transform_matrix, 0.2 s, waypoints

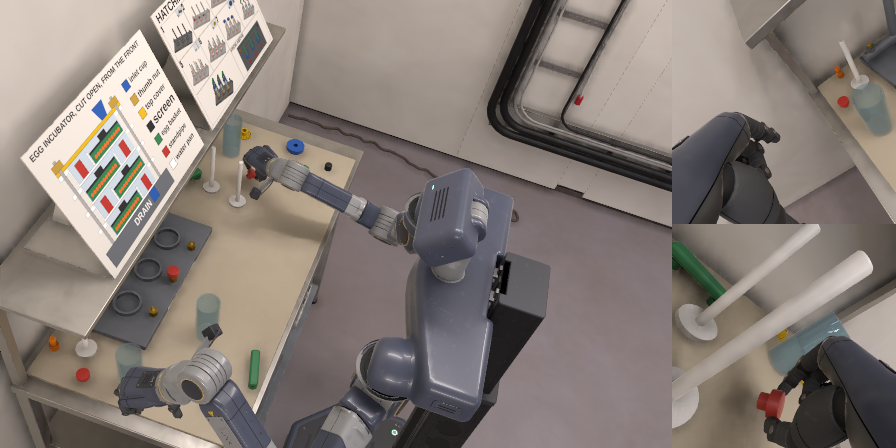R 583 -467 905, 19 -38 -91, 85 -40 34, 13, tips 15 26 124, 15 65 125, 6 44 68, -10 40 60, -20 38 54. L 485 378 1122, 0 0 -100, -100 0 0, 72, tips 15 12 123, 15 -106 124, 7 -44 75, -10 -40 66, -21 -39 60. Base. Camera 184 898 2344, 6 -66 -75, -94 -28 17
right matrix: 0.493 0.850 0.187 0.583 0.834 -0.400 -0.379 -0.467 -0.247 0.343 -0.906 0.905; gripper: 0.013; thumb: 0.015 0.026 0.124; index: 0.015 0.065 0.125; middle: 0.006 0.044 0.068; ring: -0.010 0.040 0.060; little: -0.020 0.038 0.054
left matrix: 0.001 -1.000 -0.001 0.485 -1.000 -0.001 0.000 0.378 0.000 0.001 -1.000 1.122; gripper: 0.072; thumb: 0.015 0.012 0.123; index: 0.015 -0.106 0.124; middle: 0.007 -0.044 0.075; ring: -0.010 -0.040 0.066; little: -0.021 -0.039 0.060
base: 0.000 0.000 0.000

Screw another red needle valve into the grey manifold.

right matrix: 0.387 0.909 0.157 0.584 0.846 -0.283 -0.452 -0.471 -0.367 0.308 -0.878 0.906; gripper: 0.000; thumb: 0.016 0.044 0.119; index: 0.018 0.048 0.120; middle: 0.006 0.043 0.068
left matrix: 0.001 -1.000 0.000 0.485 -1.000 -0.001 0.000 0.378 0.000 0.000 -1.000 1.122; gripper: 0.071; index: 0.016 -0.106 0.124; ring: -0.010 -0.041 0.066; little: -0.022 -0.038 0.060
